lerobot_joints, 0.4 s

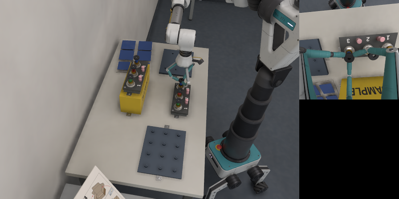R joints 61 64 -83 122 -111 81 -146, 348 -221 58, 0 0 -100, 91 42 0, 24, tips 0 -18 167, 16 9 167, -15 10 167. Torso joints 481. Base. Camera 886 683 1063, -25 -63 -74, -94 35 2
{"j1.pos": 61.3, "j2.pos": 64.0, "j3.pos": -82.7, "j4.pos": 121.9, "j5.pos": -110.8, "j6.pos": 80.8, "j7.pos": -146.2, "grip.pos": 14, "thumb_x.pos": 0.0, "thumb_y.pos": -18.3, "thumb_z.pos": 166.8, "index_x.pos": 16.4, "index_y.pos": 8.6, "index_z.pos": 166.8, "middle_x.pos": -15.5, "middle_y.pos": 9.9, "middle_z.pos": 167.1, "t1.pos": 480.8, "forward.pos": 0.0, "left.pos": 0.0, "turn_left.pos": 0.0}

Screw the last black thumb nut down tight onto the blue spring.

{"j1.pos": 57.8, "j2.pos": 63.8, "j3.pos": -78.6, "j4.pos": 122.0, "j5.pos": -111.6, "j6.pos": 82.4, "j7.pos": -88.7, "grip.pos": 5, "thumb_x.pos": 0.0, "thumb_y.pos": -10.9, "thumb_z.pos": 162.8, "index_x.pos": 6.4, "index_y.pos": 4.4, "index_z.pos": 161.9, "middle_x.pos": -6.5, "middle_y.pos": 2.8, "middle_z.pos": 162.2, "t1.pos": 480.7, "forward.pos": 0.0, "left.pos": 0.0, "turn_left.pos": 0.0}
